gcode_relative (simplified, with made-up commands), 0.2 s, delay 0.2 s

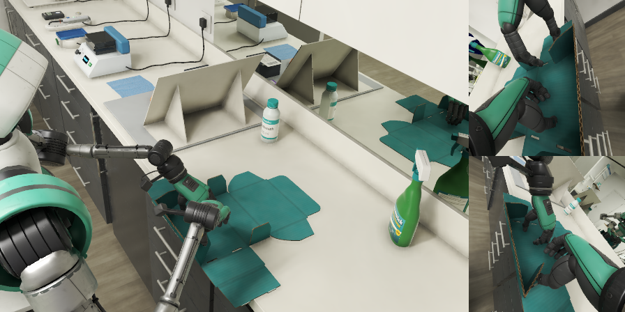R 433 -70 74, 10 10 -99, 66 73 15, 47, tips 14 16 124, 21 78 125, 4 78 125, -12 78 122, -28 80 109. L 461 41 18, 10 4 -99, -50 87 -1, 43, tips 15 -18 124, 21 -75 125, 4 -76 125, -12 -77 122, -28 -79 109. Base. Camera -33 -843 956, 47 67 -58, 84 -54 5

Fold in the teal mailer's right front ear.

T1 G91 G1 X-15.5 Y14.3 Z-12.5 A-0.5 B0.3 C4.2 S44.4
T2 G91 G1 X0.0 Y0.0 Z0.0 A0.0 B0.0 C0.0 S47.1
